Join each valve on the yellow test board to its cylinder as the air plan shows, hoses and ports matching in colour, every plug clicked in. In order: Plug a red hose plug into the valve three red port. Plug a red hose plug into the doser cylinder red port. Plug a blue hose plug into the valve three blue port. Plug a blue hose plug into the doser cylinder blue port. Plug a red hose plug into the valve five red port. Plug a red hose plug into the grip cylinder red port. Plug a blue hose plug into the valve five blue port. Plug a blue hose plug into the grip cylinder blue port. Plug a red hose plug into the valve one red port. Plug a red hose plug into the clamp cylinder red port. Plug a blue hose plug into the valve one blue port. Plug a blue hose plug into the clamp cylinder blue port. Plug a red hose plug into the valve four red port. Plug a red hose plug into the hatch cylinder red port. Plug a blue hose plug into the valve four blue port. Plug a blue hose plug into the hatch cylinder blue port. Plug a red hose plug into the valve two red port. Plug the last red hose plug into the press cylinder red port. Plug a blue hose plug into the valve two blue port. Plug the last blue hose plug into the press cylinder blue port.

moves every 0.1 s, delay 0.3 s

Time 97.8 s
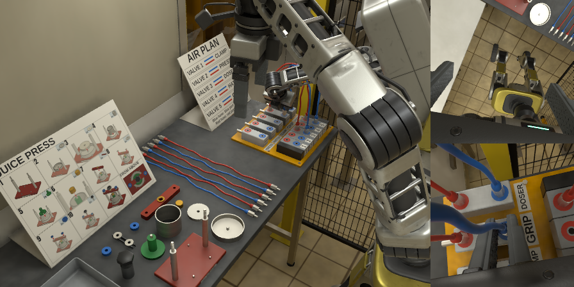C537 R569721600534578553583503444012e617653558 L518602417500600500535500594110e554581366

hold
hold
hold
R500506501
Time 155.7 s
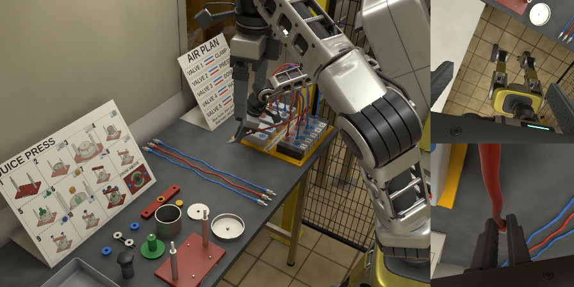C537 R521722552469595508507511401011e607652556 L517602418500600500535500594110e555581367

R500484514509481476500
R505487517510481476500
R510489521510481476500
R519495527509482477500
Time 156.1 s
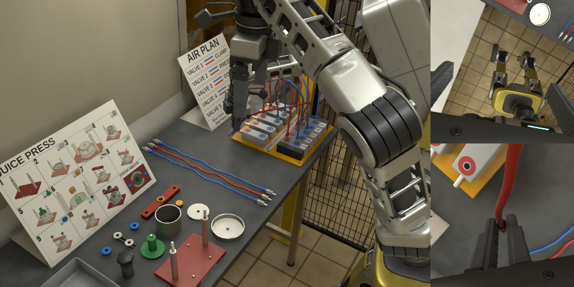C537 R520713557502599517540514409011e589647549 L517602418500600500535500594110e555581367

R527501533508483479500
R531505536506486482500
R531507535505489486500
R526509531504493491500
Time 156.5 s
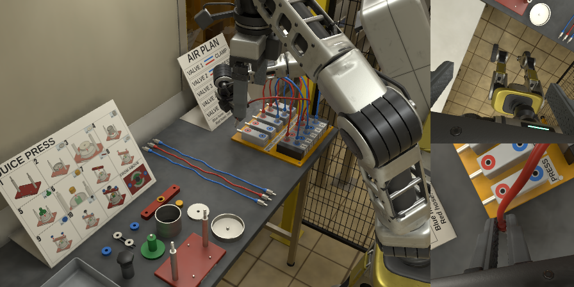C537 R524709566530589534567506426011e579646542 L517602418500600500535500594110e555581367

R520511525
R511514515500499499500
R504516505
R500515500
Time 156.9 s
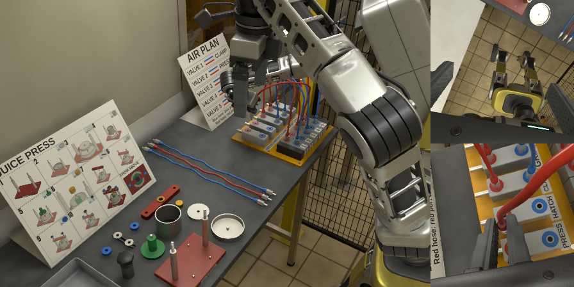C537 R537712581541578547579495439011e583647545 L517602418500600500535500594110e555581367

R500512500
R500507500
hold
hold
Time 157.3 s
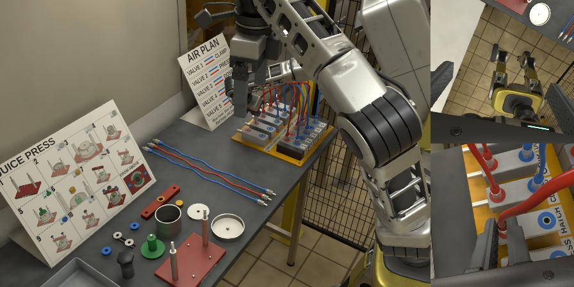C537 R540718585541578547579495439011e584650546 L517602418500600500535500594110e555581366

R500508500
R500513500
R500515500
R501517499
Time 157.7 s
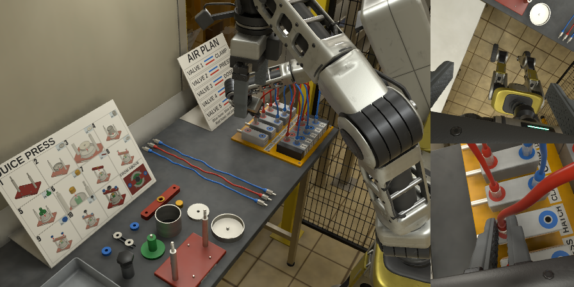C537 R540719585541578547579495439011e583651545 L517602418500600500535500594110e555581366

R501517500
hold
hold
hold
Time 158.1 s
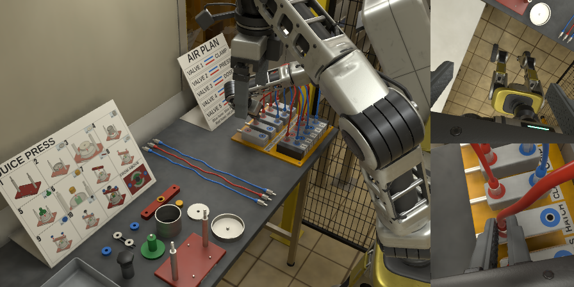C537 R540722585542577549579496439011e582653545 L518602417500600500535500594110e555581366

R501507500
R501502500498500501510
R501501500
hold
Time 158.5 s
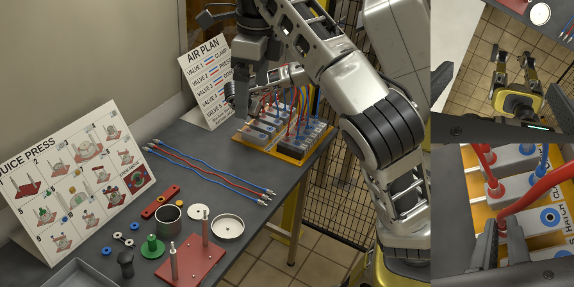C537 R540722585542577549579496439011e582653544 L518602417500600501535500594110e555581366

hold
R498498498
R490489489
R480479478498499502500
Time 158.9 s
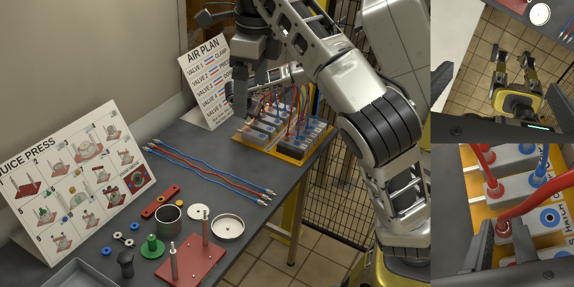C537 R540722585541578547579495439021e583653545 L517602418500600500535500594110e555581367

R472476469493499507500
R470478465486498512500
R474484461478494513500
R480491457472488511500
